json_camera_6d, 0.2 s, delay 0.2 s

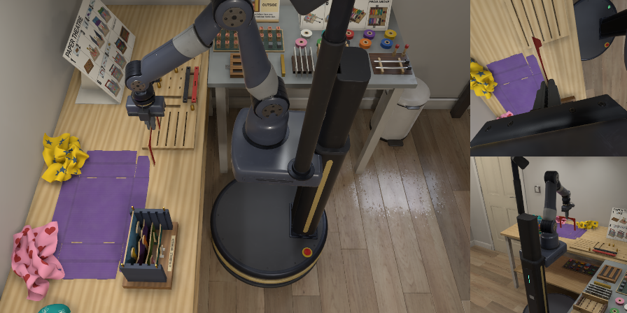R -273 -101 1324, 0 56 83, 100 1 0, 3. Base. Camera 1293, 0 -56 -83
{"arm": {"position": [-0.273, -0.101, 1.324], "rotation": [0.014, -0.832, 0.555, 1.000, 0.013, -0.005], "gripper": 0.003}, "base": [0.000, 0.000, 0.000]}

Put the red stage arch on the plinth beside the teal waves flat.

{"arm": {"position": [-0.256, -0.028, 1.230], "rotation": [0.023, -0.827, 0.562, 1.000, 0.021, -0.010], "gripper": 0.000}, "base": [0.000, 0.000, 0.000]}
